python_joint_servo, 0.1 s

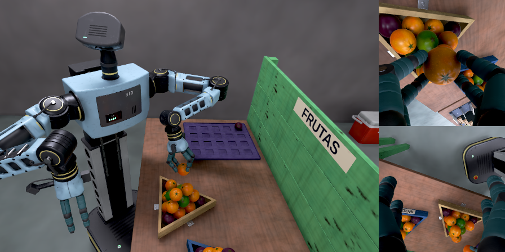R joints 67 70 -44 116 93 -115 -119, 402 -317 324, 0 0 -100, -96 29 0, 112, tips 19 -66 131, 19 66 131, -19 66 131, -19 -66 131. L joints 91 45 -99 137 -120 85 125, 396 110 203, 41 1 -91, 78 51 36, 35, tips 19 26 130, 19 -25 131, -19 -25 131, -19 25 131. Torso joints 753. Base. Camera 891 -398 928, -56 59 -58, 68 73 8
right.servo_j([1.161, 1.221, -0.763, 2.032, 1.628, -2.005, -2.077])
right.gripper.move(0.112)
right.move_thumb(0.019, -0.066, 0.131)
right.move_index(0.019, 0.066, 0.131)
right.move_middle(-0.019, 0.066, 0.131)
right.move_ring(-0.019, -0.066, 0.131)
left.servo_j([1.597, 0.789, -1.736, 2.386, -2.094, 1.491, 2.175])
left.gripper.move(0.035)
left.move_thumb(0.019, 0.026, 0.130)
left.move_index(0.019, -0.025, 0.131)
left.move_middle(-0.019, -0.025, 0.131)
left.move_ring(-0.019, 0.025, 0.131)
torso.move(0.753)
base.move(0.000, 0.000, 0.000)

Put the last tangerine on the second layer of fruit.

right.servo_j([1.150, 1.222, -0.756, 2.035, 1.626, -2.002, -2.077])
left.servo_j([1.518, 0.621, -1.794, 2.293, -2.207, 1.478, 2.273])
left.gripper.move(0.020)
left.move_thumb(0.019, 0.021, 0.129)
left.move_index(0.020, -0.016, 0.129)
left.move_middle(-0.018, -0.016, 0.129)
left.move_ring(-0.018, 0.016, 0.129)
torso.move(0.755)
